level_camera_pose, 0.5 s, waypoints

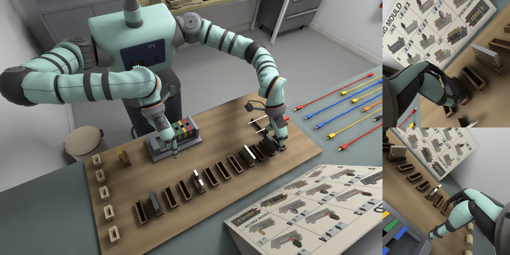R -72 508 306, -1 100 0, 46 1 -89, 53, tips 12 -5 104, 12 83 105, 5 36 61. L 287 582 360, 0 100 0, -46 0 89, 35, tips 12 -7 104, 12 -72 105, 5 -36 57. Camera 646, 0 81 59, 100 1 0
R482627326499600500546501411053t500500500i500500500m500500500 L572646340500600500454500589035t500500500i500500500m500500500

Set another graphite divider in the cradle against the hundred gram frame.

R482629298499600501546501411053t500499500m500500501 L572645340500600500454500589020t500483498i501517498m500500497
